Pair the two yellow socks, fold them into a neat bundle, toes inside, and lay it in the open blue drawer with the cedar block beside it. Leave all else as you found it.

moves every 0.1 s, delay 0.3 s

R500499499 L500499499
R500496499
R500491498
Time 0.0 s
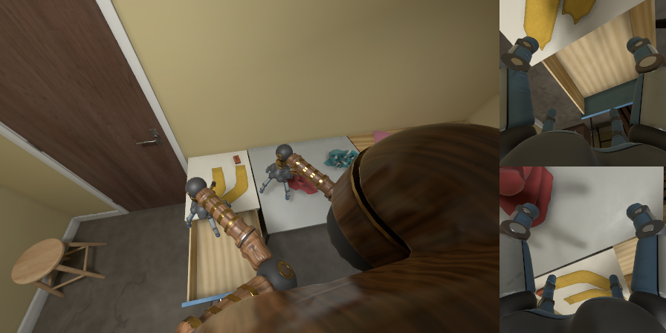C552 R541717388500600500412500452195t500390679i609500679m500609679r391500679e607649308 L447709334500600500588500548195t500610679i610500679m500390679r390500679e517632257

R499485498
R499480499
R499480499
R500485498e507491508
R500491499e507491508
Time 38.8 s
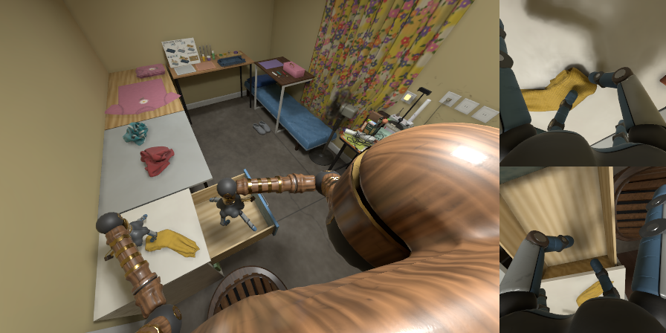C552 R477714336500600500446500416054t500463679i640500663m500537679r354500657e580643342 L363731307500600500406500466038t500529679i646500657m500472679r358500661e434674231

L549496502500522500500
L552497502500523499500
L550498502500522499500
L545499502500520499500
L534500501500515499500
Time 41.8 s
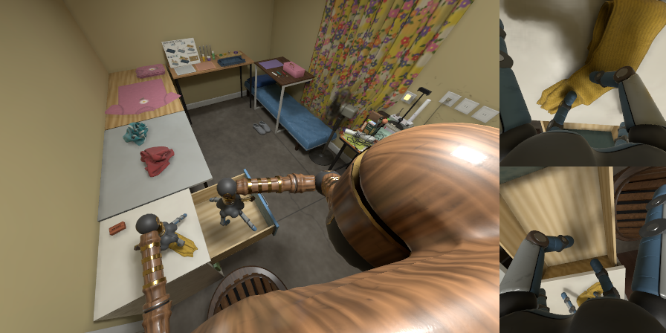C552 R476714336500600499446500416054t500463679i640500663m500537679r354500657e580643342 L397736308500600500402500522042t500530678i646500657m500469678r354500657e436675211

L497501500t500495500m500506500
L497501500t500495500m500506500
L497501499t500495500m500505500
L498501499t500495500m500505500
L498501500t500495500m500505500
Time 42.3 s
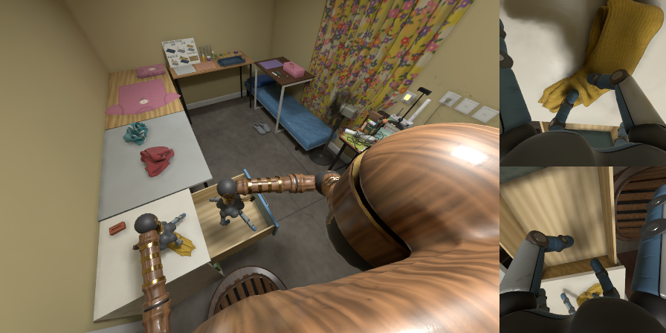C552 R476714336500600499446500416054t500463679i640500663m500537679r354500657e580643342 L396736308500600500402500522028t500524679i646500657m500476679r354500657e436675212

L497501500t500495500m500505500
Lt500495500m500505500
L498501500t500495500m500505500
L497501500t500495500m500505500
L497501500t500495500m500505500
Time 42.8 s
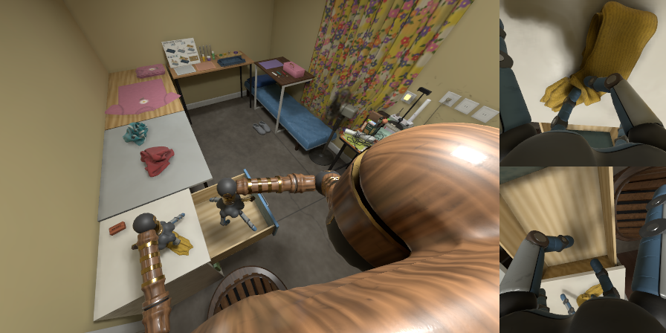C552 R476714336500600500446500416054t500463679i640500663m500537679r354500657e580643342 L394736308500600500402500522013t500516679i646500657m500484679r354500657e436675213

L497501500t500495500m500505500
Lt500494500m499501500
L497502499t500493499m499501499
L496503499t500487492i497500503m499519489r503500502
Lt500478484i495500504m499536476r506500505
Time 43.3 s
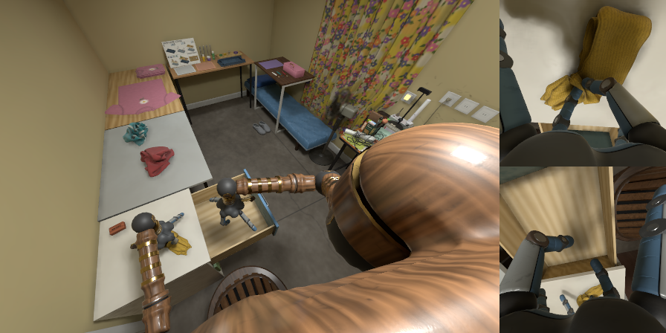C552 R476714336500600500446500416054t500463679i640500663m500537679r354500657e580643342 L393736309500600500402500522004t500511680i646500657m501487680r354500657e436675214

Lt500470476i492500506m499548463r508500506
Lt500470477i492500506m499546464r508500506
L499501498i492500506r508500506
L498495498i492500505r508500506
L496487498i492500505r508500505
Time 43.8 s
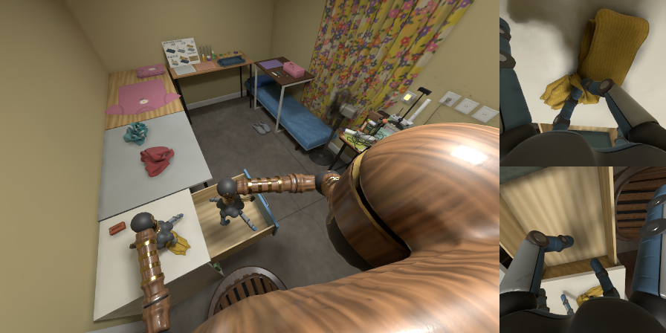C552 R476714336500600499446500416054t500463679i640500663m500537679r354500657e580643342 L392736309500600500402500522001t500509679i640500662m501488680r360500663e436675215

L495477498i492500505r508500505
L493470498i494500504r508500505
L491468499i494500504r508500505
L488469499i493500504r509500505
L482471500i493500504
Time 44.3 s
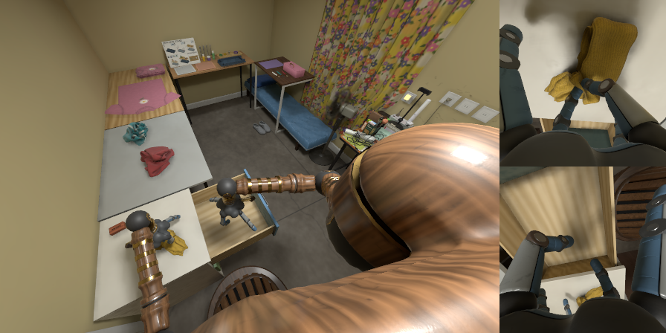C552 R477714336500600499446500416054t500463679i640500663m500537679r354500657e580643342 L390728308500600500402500522001t500509680i628500670m501488680r372500671e437675216

L478473500i493500504r505500502
L483482500i494500503r504500501
L491491500r503500501
L494495499
L493495500
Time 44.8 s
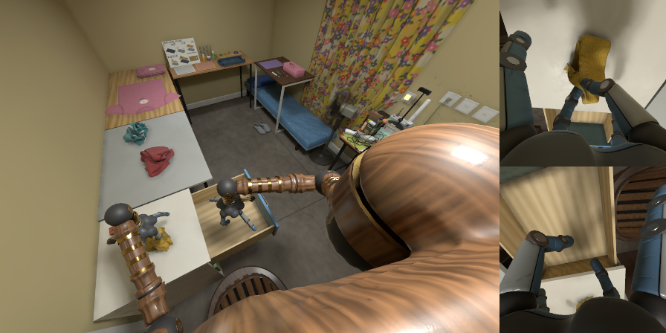C552 R477714336500600499446500416054t500463679i640500663m500537679r354500657e580643342 L381712308500600500402500522001t500509680i619500675m501488680r383500676e436675224

L491494501500500501500e506498514
L492495500e511497517
L495496500e515497518
L494495500e516496522
L493494500e517495525
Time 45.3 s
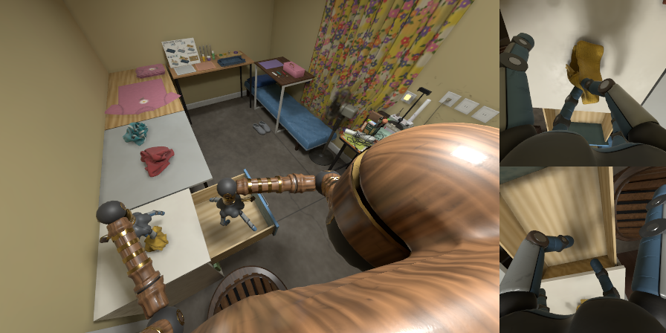C552 R477714336500600500446500416054t500463679i640500663m500537679r354500657e580643342 L377710309500600500402500522001t500509680i616500677m501488680r385500677e436674229

L494496499e518494524
L490496498e515492527
L478491499e506489535
L467489501
L463492502
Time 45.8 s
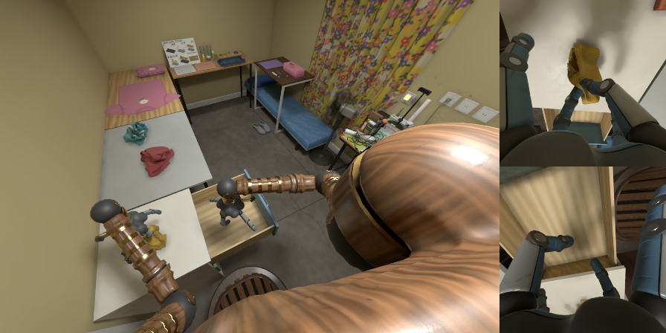C552 R477714336500600499446500416054t500463679i640500663m500537679r354500657e580643342 L373708309500600500402500522001t500509680i616500677m501488680r385500677e444672240

L467496501
L476498500
L485499499
L494499499
hold
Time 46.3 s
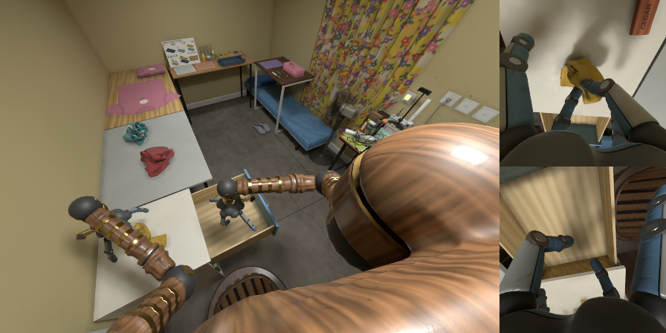C552 R477714336500600499446500416054t500463679i640500663m500537679r354500657e581643341 L357704310501600500402501522001t500509680i616500677m501488680r385500677e442666257

hold
hold
hold
hold
hold
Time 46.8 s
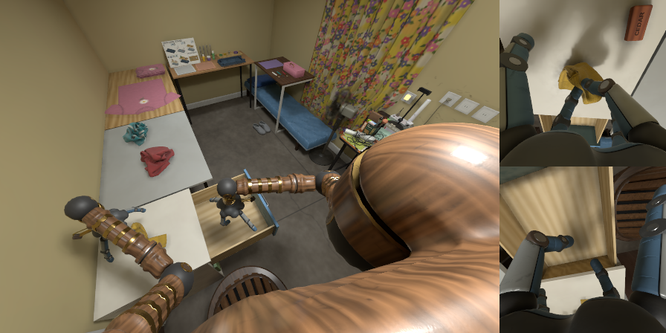C552 R477714336500600500446500416054t500463679i640500663m500537679r354500657e580643341 L354704310500600500402500522001t500509680i616500677m501488680r385500677e440665259

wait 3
L505506499
L510512498
L514515497
L518516498
L523514497
L527511497
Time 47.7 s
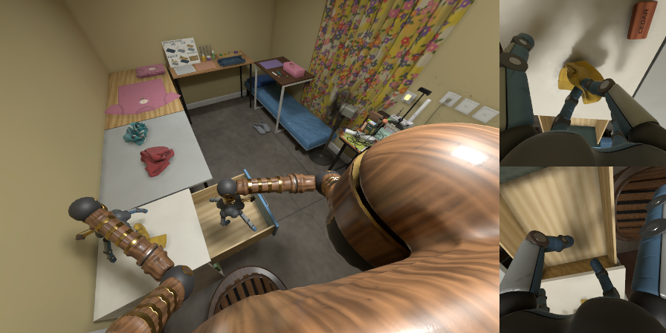C552 R477714336500600499446500416054t500463679i640500663m500537679r354500657e581643341 L356707310500600500402500522001t500509680i616500677m501488680r385500677e441666256

L531509497
L533509496
L532511496
L531514496500500498500
L529518496
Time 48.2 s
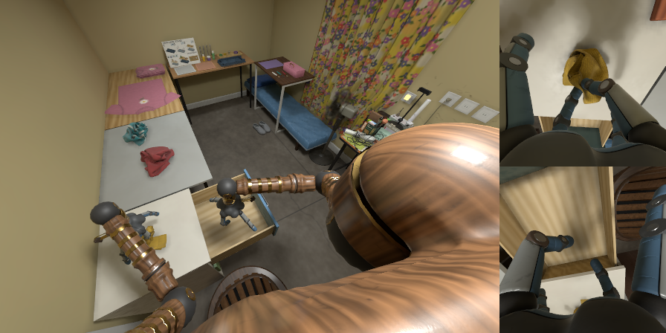C552 R477714336500600499446500416054t500463679i640500663m500537679r354500657e580643341 L370714309499600500402499522001t500509680i616500677m501488680r385500677e443672240

L526521497
L521523497
L516523497
L511520498
L509515498m499544464r499500500e491499491
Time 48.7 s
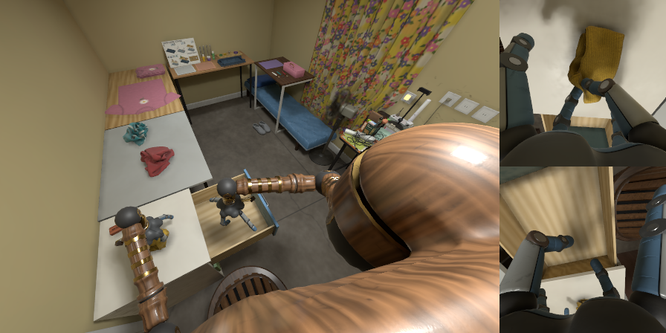C552 R477714336500600499446500416054t500463679i640500663m500537679r354500657e580643342 L386723308499600499402499522001t500509680i616500677m501488680r385500677e434675218

L508506498t500477483i507500497m499534474r492500496
L508499498t500490493i517500491m499517489r483500491
L508496499t500506499i523500487m499497498r478500487
L509496499t500502499i516500490m499500499r480500487
L509496498t500507499i514500489m499494499r485500488
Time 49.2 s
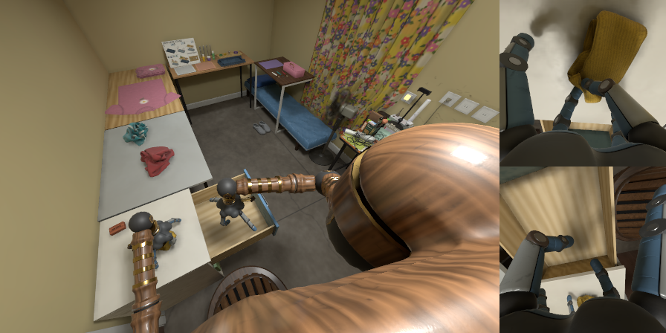C552 R476714336500600499446500416054t500463679i640500663m500537679r354500657e580643342 L392732308500600499402500522001t500509680i616500677m501488680r384500677e428675210

L508496498t500504500i505500495r491500492
L508496498t500510500i510500491m500490500
L508497498t500511500i509500492m500488500
L505498499t500511500i509500492m500489501
L502499499t500506500i505500496
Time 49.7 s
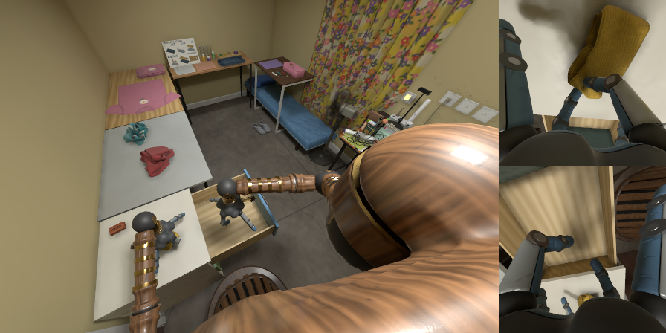C552 R476714336500600499446500416054t500463679i640500663m500537679r354500657e580643342 L397730307500600500402500522012t500516678i638500664m500485678r357500659e426674208

Li503500497
Li501500499
Lm500499500
L500498499
L500491499
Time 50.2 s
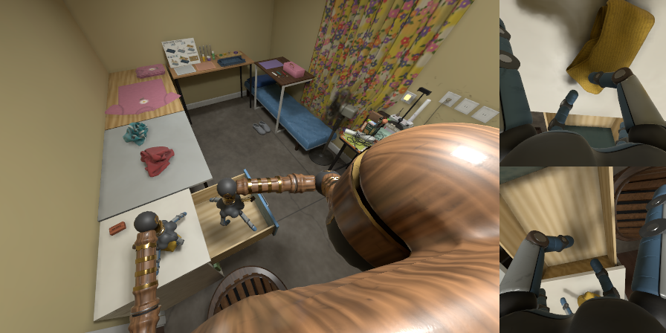C552 R476714336500600499446500416054t500463679i640500663m500537679r354500657e580643342 L399730307500600500402500522037t500528679i646500658m500472679r354500657e426674207

L500483498
L497476494500497500500
L494474489500491500500
L492482485500483500500
R499499498t500498500m500502500 L491492483500475500500
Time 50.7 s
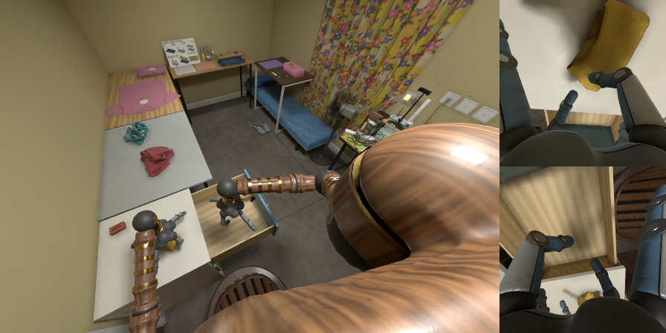C552 R477714336500600499446500416054t500463679i640500663m500537679r354500657e580643342 L399726307500600500402500522038t500529679i646500658m500471679r354500657e426674208

R492500497500499500500t500492500m500508500 L490496481500472500500
R482500495500497500500t500487500m500513500 L488498479500471500500
R470501491501495500500t500483500m500517500 L488499479500471500500
R460501488501494500500t500482500m500519500 L488499478499472499500
R453501486500493500500t500482500m500519500e451509503 L488499478499472499500e499498487
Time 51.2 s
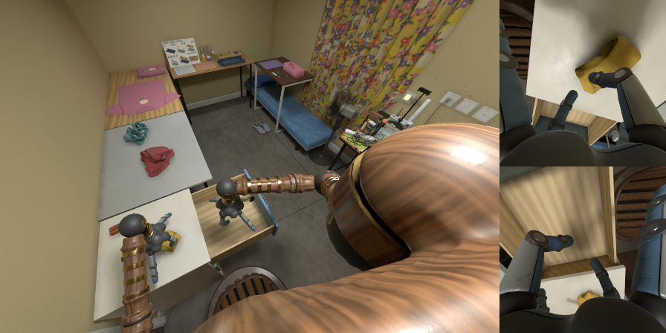C552 R475714336500600499446499416059t500460679i640500663m500539679r354500657e579643342 L395718299500600501401500485038t500529679i646500658m500471679r354500657e425674202

R450501485500493501500t500486500m500516500 L488499478500472500500
R449501485501492501500 L488498478500472500500
R449501485501492501500 L488498478500472500500
R449501486501493501500 L489499478500472500500
R449501486500492502500 L489498478499472500500
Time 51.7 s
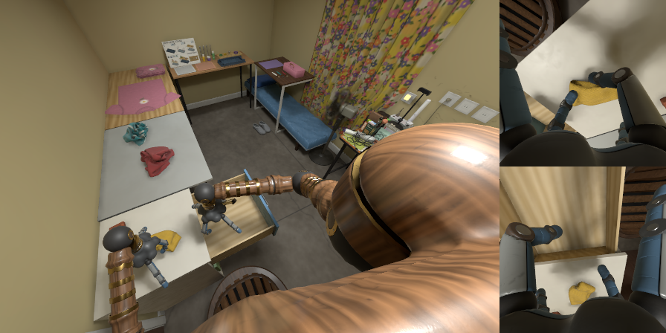C552 R453715330501600499456500410111t500434679i640500663m500565679r354500657e555647344 L388717288500600500424500435038t500529679i646500658m500471679r354500657e424672192

R449501486500492502500 L489498478499472500500
R449501487501493502500 L489499479500472500500
R449501487501493502500 L489499479500472500500
R449500486500492502500e448483494 L489498478500472500500
R449500487500492502500e448481491 L489498478500472500500
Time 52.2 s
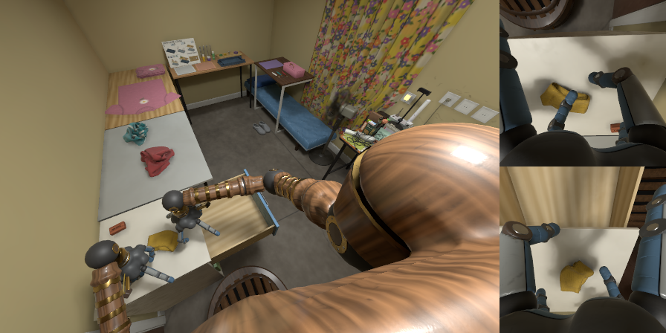C552 R424717322502600499471500404119t500431679i640500663m500569679r354500657e525644344 L382717276500600500471500404038t500529679i646500658m500471679r354500657e429671185

R450500488500493502500e449481486 L489498479500472500500
R453500488500493502500 L490498480499472500500
R458500489501493502500 L491498481499474500500
R469500492501495502500 L493498485500480500500
R480498496500497502500 L495498489500486500500e502500499
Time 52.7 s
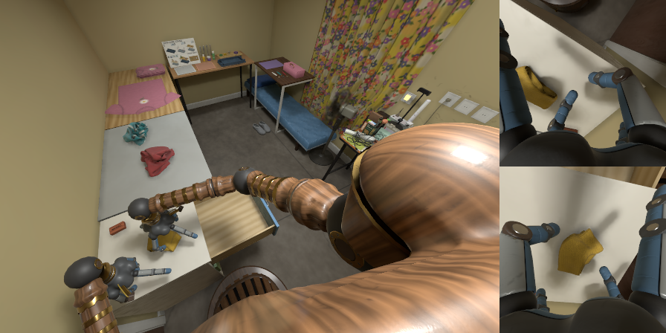C552 R395718314502600499485499401119t500431679i640500663m500569679r354500657e495635339 L375716264500600501526501403038t500529679i646500658m500471679r354500657e435671181

R491498499 L499499494500493500500
L501499499
R501499501
L501499500
hold
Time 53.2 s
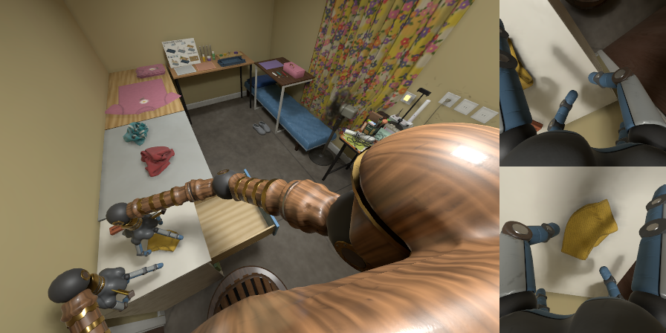C552 R380718310501600499494499400119t500431679i640500663m500569679r354500657e480629331 L371716257500600500557500418038t500529679i646500658m500471679r354500657e438671180

hold
hold
R502499501 L502499500
hold
hold
hold
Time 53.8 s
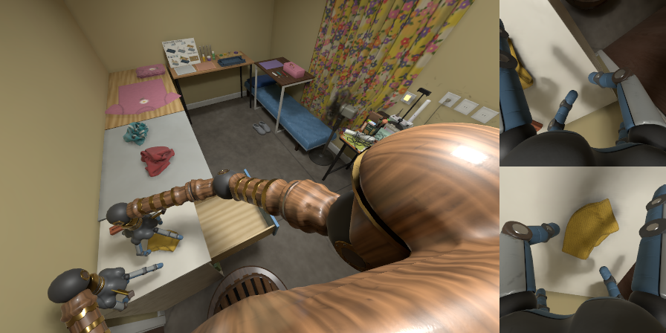C552 R380718310500600499493499400119t500431679i640500663m500569679r354500657e480629331 L371716257500600500557500418038t500529679i646500658m500471679r354500657e438671180

Lt500504502i498500502m500496502r501500502
Lt500524507i490500508m500477506r510500508
Lt500548507i477500515m500448506r523500516
Lt500562502i469500518m500430500r531500519
Lt500557494i473500514m500440494r527500514
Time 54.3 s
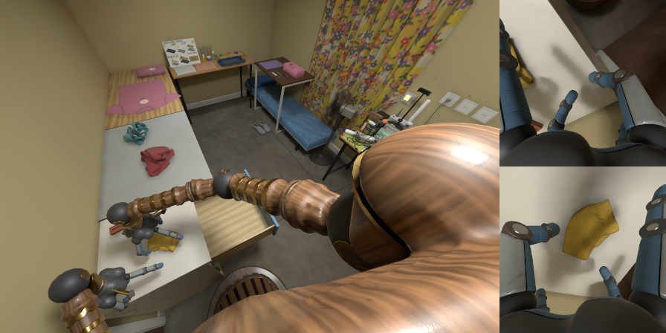C552 R380718311500600499493499400119t500431679i640500663m500569679r354500657e481629332 L371716257500600500557500418042t500531680i645500658m500469680r354500658e438671180

Lt500536492
Lt500517495i493500503
Lt500506498
Lm500498499
hold
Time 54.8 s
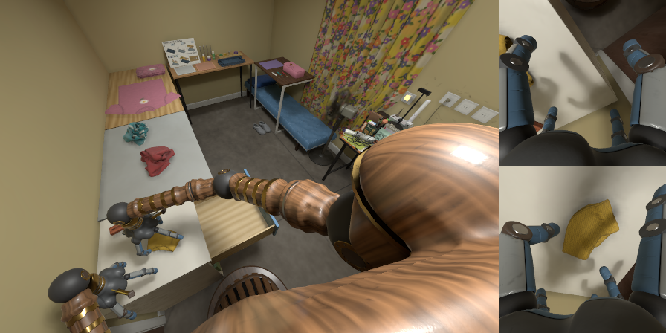C552 R380718311500600499493499400119t500431679i640500663m500569679r354500657e481629332 L371716257500600500557500418194t500607680i611500679m500394680r389500678e438671180

R502500499t500497500m500503500 Lt500492500i496500500m500503500r504500500
R502506499501499500500t500496500 Lt500487500i491500500m500509500r510500500
R503513500501497500500 Lt500488500i488500500m500512500r512500500
R503519500500496500500 Lt500492500i489500500m500511500r512500500
R503522500500496500500 Lt500495500i489500500m500511500r512500500
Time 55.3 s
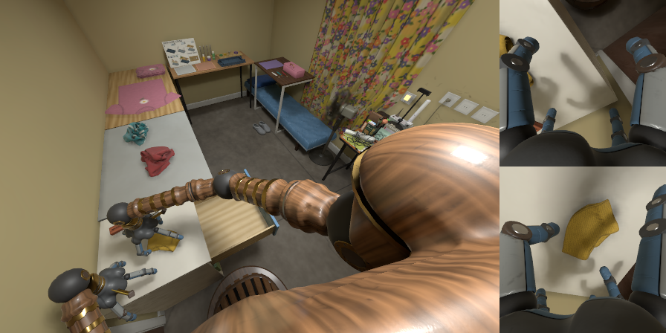C552 R380719310500600500494500400121t500429679i640500663m500570679r354500657e481629332 L371716257500600500557500418193t500606679i607500679m500393679r393500679e438671180

R503521499500497500500 Lt500496500i489500500m500511500r512500500
R503517499 Lt500495500i489500500m500511500r512500500
R502514499 Lt500494500i489500500m500511500r512500500
R501514500500500501500 Lt500493500i489500500m500511500r512500500
R501513500 Lt500492500i489500500m500511500r512500500
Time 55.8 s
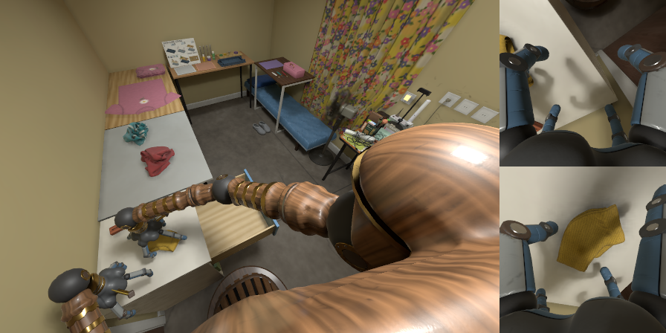C552 R381730310501600500500500400125t500427679i640500663m500572679r354500657e480631328 L371716257500600500557500418162t500593679i589500679m500411679r412500679e438671180

R502510499 Lt500491500i489500500m500512500r512500500
R501505499 Lt500491500i489500500m500512500r512500500
R501501500 Lt500491500i488500500m500512500r512500500
Rm499501500 Lt500491500i488500500m500512500r512500500
R502500500t500503500m499497500 Lt500491500i488500500m500512500r510500500
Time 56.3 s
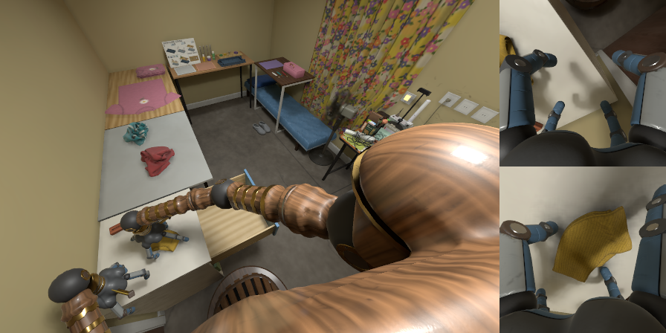C552 R381737310500600500500500400125t500427679i640500663m500572679r354500657e479633324 L371716257500600500557500418134t500581679i573500679m500427679r429500679e438671180

Rt500505500m499495500 Lt500489500i495500500m500505500r505500500
Lt500488500i494500500m500505500r503500500
Rt500505500m500495500 Lt500488500
Rt500505500m500495500 Lt500497499i492500499m500508499r507500499
Rt500505500m500495500 Lt500488496i479500494m500521494r521500494
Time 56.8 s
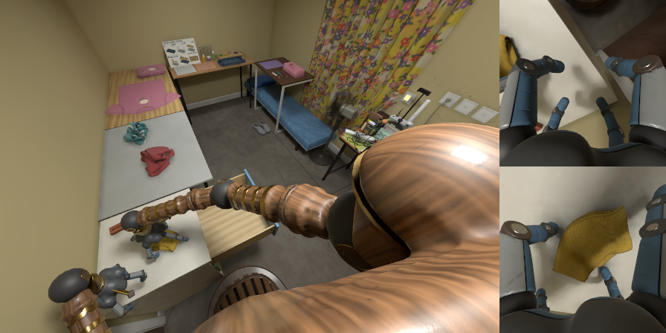C552 R381737310500600499500499400123t500429679i640500663m500571679r354500657e479633324 L371716257500600500557500418106t500568679i559500679m500442679r443500679e438671180

Rt500505500m500495500 Lt500497499i497500499m500503499r502500499
Rt500505500m500495500 Lt500489499i491500498m500508498r508500498
Rt500505500m500495500 Lt500503502i511500503m500488503r488500503
Rt500505500m500495500 Li509500502
Rt500505500m500495500
